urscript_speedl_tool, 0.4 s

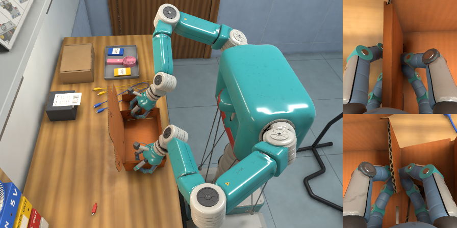R -132 883 776, -61 79 -8, 44 42 79, 5, tips 0 -10 119, 6 0 118, 0 9 119, -9 0 119. L -96 930 551, -62 78 -9, -65 -45 60, 10, tips 0 8 118, 17 0 119, 0 -15 119, -11 0 117. Base. Camera 958, 2 75 66, 100 -3 0

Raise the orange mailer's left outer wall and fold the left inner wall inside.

speedl(in_tool([0.103, 0.033, -0.134, -0.12, -0.65, 0.04]), a=5) # right
rq_move(236) # right
set_thumb([0.000, -0.030, 0.015]) # right
set_index([0.043, 0.000, 0.024]) # right
set_middle([0.000, 0.044, 0.025]) # right
set_ring([-0.044, 0.000, 0.026]) # right
speedl(in_tool([0.000, 0.000, 0.000, 0.00, 0.00, 0.00]), a=5) # left
rq_move(255) # left
set_thumb([0.000, 0.000, 0.000]) # left
set_index([0.000, 0.000, 0.000]) # left
set_middle([0.000, -0.004, 0.002]) # left
set_ring([0.003, 0.000, -0.003]) # left
set_base([0.000, 0.000, 0.000])
